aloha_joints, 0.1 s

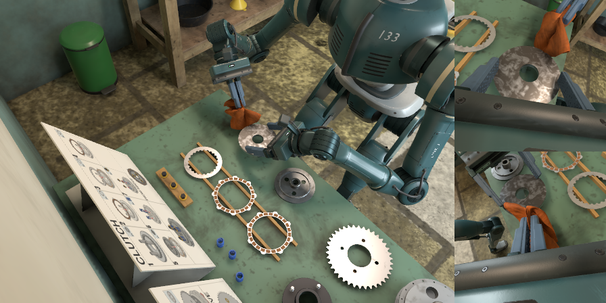R joints 11 29 5 128 -102 97 -34, 382 -164 99, 25 74 -63, 95 -31 0, 4. L joints 23 15 -34 117 -123 74 -26, 399 -53 61, 18 -82 -54, -98 -21 0, 96. Torso joints 312. Base. Camera 886 377 889, -38 -45 -81, -77 64 0
[0.395, 0.259, -0.591, 2.048, -2.144, 1.289, -0.456, 0.87, 0.192, 0.498, 0.093, 2.242, -1.774, 1.693, -0.586, 0.04, 0.312, 0.000, 0.000, 0.000]

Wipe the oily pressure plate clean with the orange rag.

[0.396, 0.260, -0.604, 2.040, -2.165, 1.297, -0.460, 0.87, 0.294, 0.433, -0.066, 2.181, -1.810, 1.680, -0.601, 0.05, 0.310, 0.000, 0.000, 0.000]
